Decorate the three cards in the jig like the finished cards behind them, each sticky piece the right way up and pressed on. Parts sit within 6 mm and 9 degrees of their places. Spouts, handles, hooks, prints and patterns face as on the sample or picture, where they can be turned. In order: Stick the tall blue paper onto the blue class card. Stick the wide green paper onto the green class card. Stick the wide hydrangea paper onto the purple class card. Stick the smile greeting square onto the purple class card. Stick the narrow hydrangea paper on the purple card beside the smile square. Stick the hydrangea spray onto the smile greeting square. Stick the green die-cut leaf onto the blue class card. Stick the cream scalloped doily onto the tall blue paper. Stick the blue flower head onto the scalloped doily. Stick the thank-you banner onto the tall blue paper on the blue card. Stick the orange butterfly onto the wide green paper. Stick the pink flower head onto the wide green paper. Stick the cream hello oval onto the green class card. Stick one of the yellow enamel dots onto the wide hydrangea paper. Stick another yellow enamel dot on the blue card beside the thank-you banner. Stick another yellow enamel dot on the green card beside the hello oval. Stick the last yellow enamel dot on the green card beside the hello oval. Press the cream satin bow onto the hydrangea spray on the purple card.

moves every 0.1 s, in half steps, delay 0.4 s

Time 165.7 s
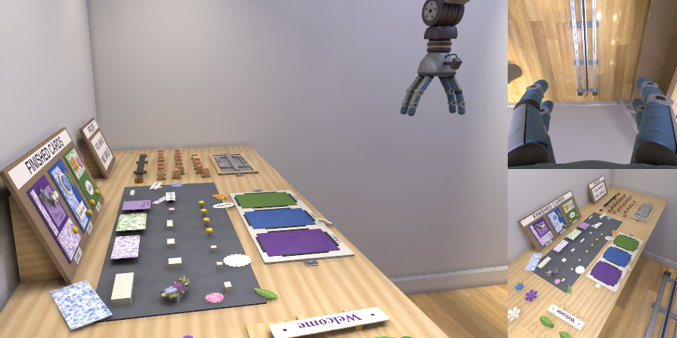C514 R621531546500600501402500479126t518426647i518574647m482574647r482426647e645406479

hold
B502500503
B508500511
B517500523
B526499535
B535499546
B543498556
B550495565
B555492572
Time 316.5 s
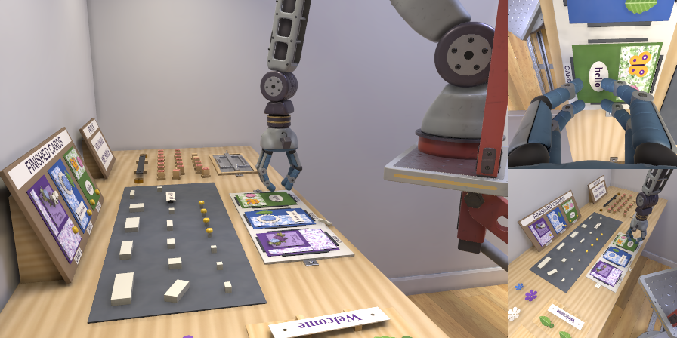C514 R516577523500600500402500479025t518480647i518520647m482521647r482480646e539424512

Rt500492502i500508502m500507502r500492503
Rt500476504i500525504m500525504r500475505
Rt500459502i500541502m500540502r500458502
Rt500457498i500543498m500543498r500456498
Ri500530495m500530495r500470495
Rt500487496
Rt500496498m500506498
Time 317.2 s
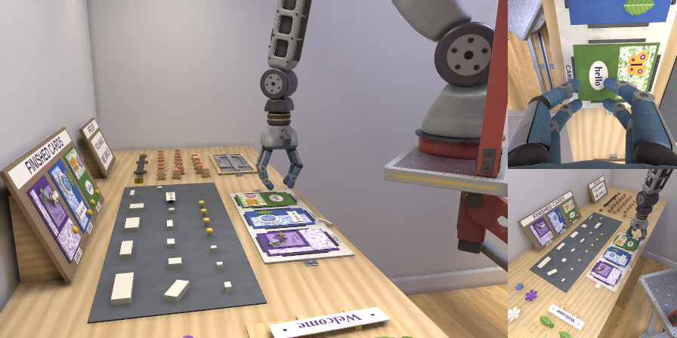C514 R516575523500600500402500479044t518469650i518530650m482530649r482470650e540423511

hold
Rt500505500i500498500m500498500r500501500
R500498500t500510500i500495500m500494500r500505500
R498496499t500512500i500492500m500491500r500508500
R497494494t500510500i500490500m500490500r500510500
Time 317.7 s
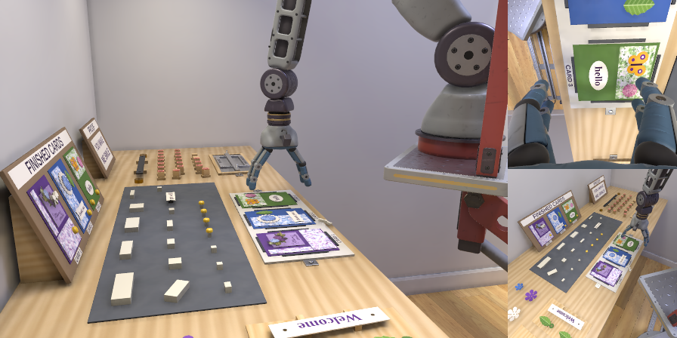C514 R516575523500600500402500479126t518426647i518573647m482573647r482427647e540423511

R493494489t500507500i500490500m500490500r500510500
R489492482t500505500i500490500m500490500r500510500
R483492477t500504500i500489500m500489500r500511500
R480492470t500504500i500489500m500489500r500511500
R475494463t500506500i500489499m500489499r500511500
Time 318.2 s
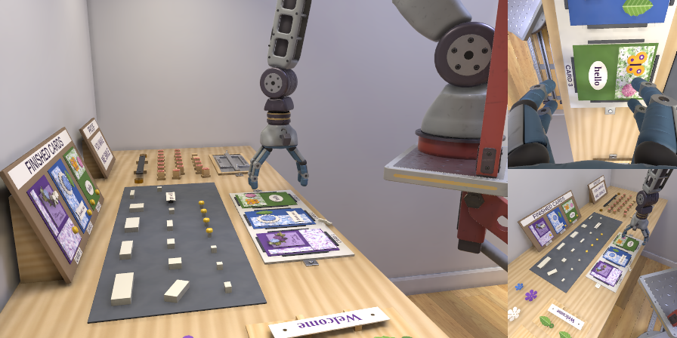C514 R515575522500600500402500479109t518439647i518564647m482564647r482435647e541422511

R472494456t500507499i500489494m500489494r500511495
R468496452t500507500i500489490m500489490r500511491
R469496450t500508498i500489487m500489487r500511487
R469498450500500500500t500508494i500490489m500490489r500510488
R469498450t500509491i500490494m500490494r500510493
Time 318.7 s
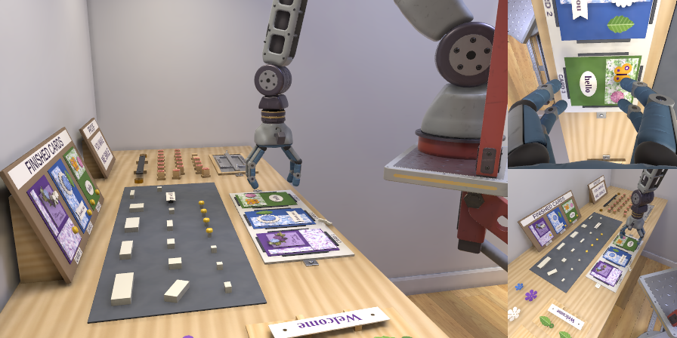C514 R512573517500600500402500479087t518446647i518549647m482549647r482450647e539421505

R466500451t500509488i500490498m500490498r500510497
R466500451t500509489i500490499m500490499r500510499
R467500449t500509493i500495499m500494499r500506499
R469500450t500507498i500495500m500495500r500505500
R469502450500500500500t500506500
